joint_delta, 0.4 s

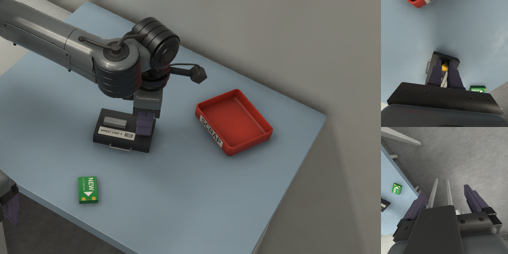R joints 17 -6 -53 93 30 -110 24, 386 70 148, 0 0 -100, 0 -100 0, 94. L joints 0 8 17 91 69 -98 134, 349 464 43, 0 0 -100, 64 -77 0, 18. Torso joints 547. Base. Camera 835 -160 975, -34 56 -76, 75 64 13

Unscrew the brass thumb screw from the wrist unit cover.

R500500500500500500500500 L505499499491523504584515
